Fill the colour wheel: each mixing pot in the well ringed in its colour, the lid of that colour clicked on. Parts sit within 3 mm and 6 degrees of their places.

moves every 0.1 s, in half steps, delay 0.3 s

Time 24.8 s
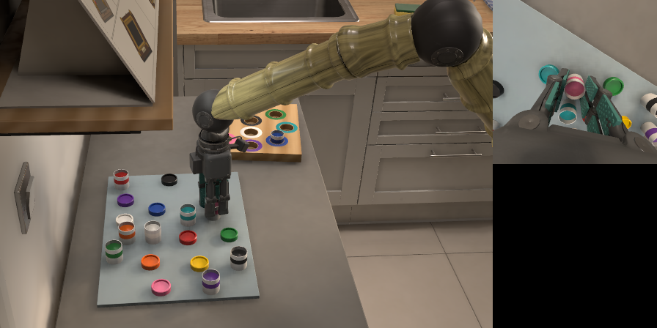C534 R488730551500600500532500405032e583610512

R503450553e509482527
R505468583e498484546
R505488598500500500500
R506496602
R506498600
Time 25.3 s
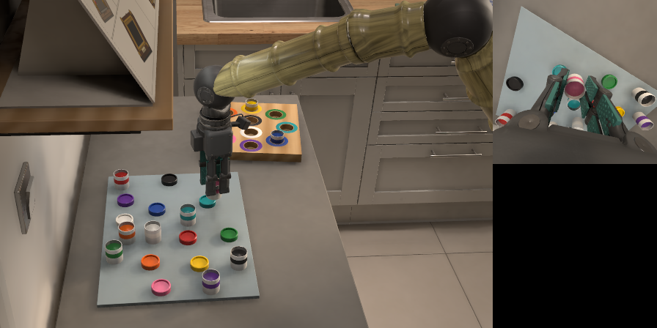C534 R488717560500600500532500405032e586605518

R506498600e483498557
R506498602e483500557
R508500601e485500561
R507500599e485502563
R507498599e485504563
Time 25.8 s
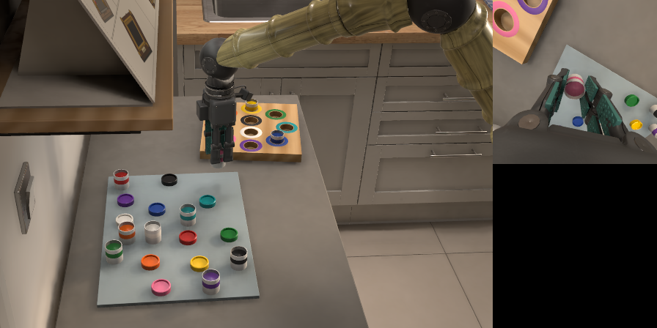C534 R490716590500600500532500405032e581604535

R507500593e488506559
R506502585e489508555
R504506570e487510547
R505512557
R502516536
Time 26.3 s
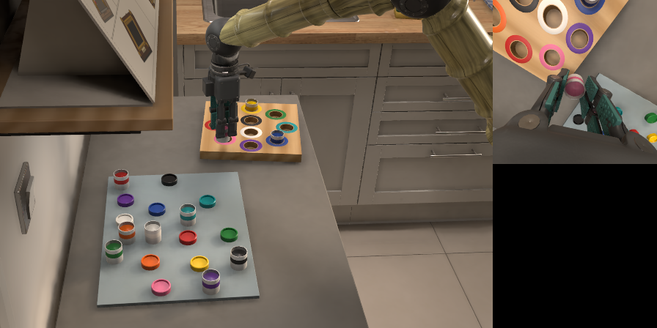C534 R492717614500600500532500405032e578605552

R502514521
R501510508
R501506502
hold
hold
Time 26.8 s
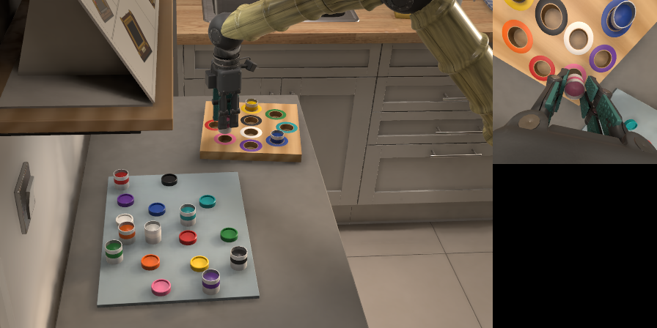C534 R492720625500600500532500405032e576607559

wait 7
R501508497
R501516497
R502520499
R500520500
R500518500
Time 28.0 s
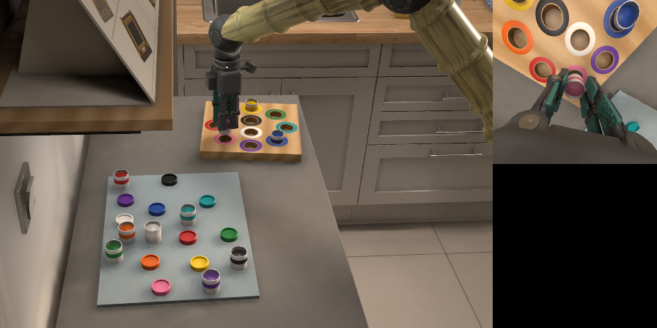C534 R492722625500600500532500405032e575607560

R502518499
R502516499
R502516499
R502512499
R499510498
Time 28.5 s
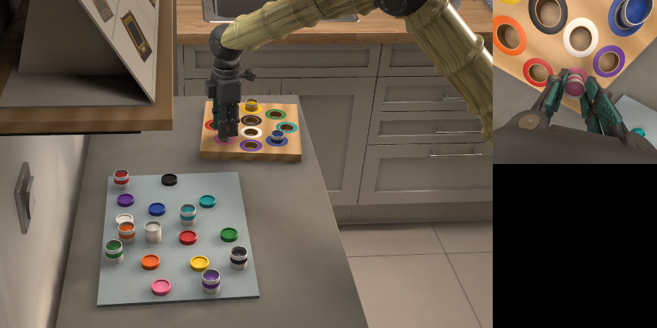C534 R492728625500600500532500405032e573609561

hold
hold
R502502499
hold
R502502499500500500518
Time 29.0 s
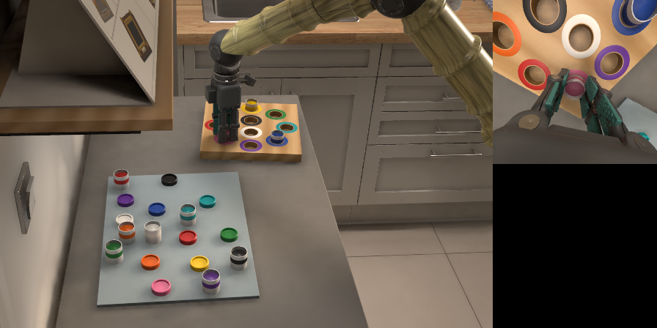C534 R492730625500600500532500405032e573610561

R502500499
R500496500
R500488500e499500492
R499482498
R494472492
R485460485
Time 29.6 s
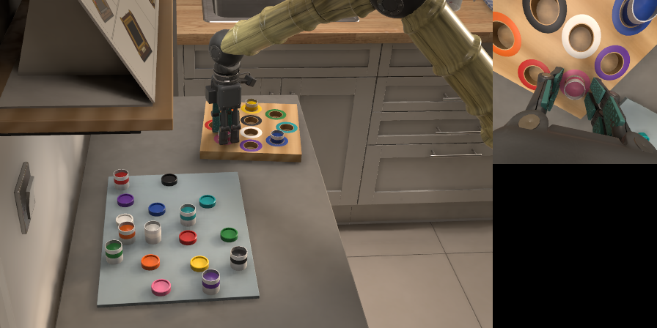C534 R492729626500600500532500405050e573610561

R465460469
R445470452
R429486441e472528466
R422494435e465536463
R418498431e462540468
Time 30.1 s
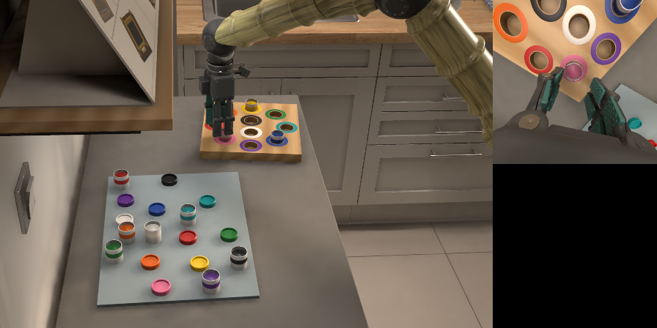C534 R485721619500600500532500405050e572610556

R420498430e465540474
R420500430e463544474
R419500432e462546477
R419500432e462550482
R421500432e463552485
